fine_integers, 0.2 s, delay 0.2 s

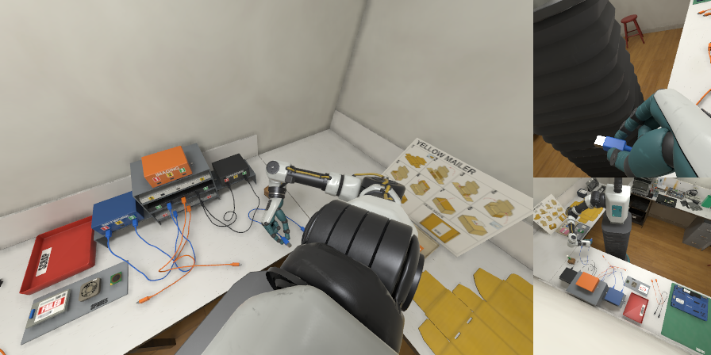R 156 -291 164, -79 19 -59, 25 97 -3, 2, tips 16 35 125, 16 59 126, 7 45 63, -10 43 56, -22 42 51. Base. Head -50 48. Camera 41 -66 748, 43 -51 -75, -77 -64 0
15605,-29100,16395,-3016,-21802,-1072,166,1606,3529,12452,1565,5930,12554,682,4458,6298,-1002,4255,5601,-2186,4170,5130,0,0,0,-8711,8385

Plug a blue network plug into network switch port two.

16760,-27999,24477,-2734,-20621,-963,0,1888,5634,11645,1954,3694,11605,675,4451,6354,-1016,4273,5560,-2168,4171,5084,-7,-16,0,-8682,8387
